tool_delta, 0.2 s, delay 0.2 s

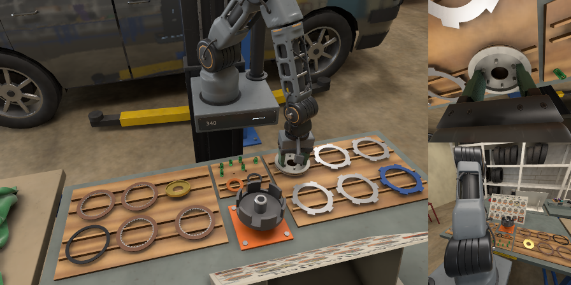R 219 643 674, 1 100 0, -100 1 -4, 60. Base. Camera 673, -3 64 77, 100 5 0

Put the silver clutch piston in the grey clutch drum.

R500500492500500500506
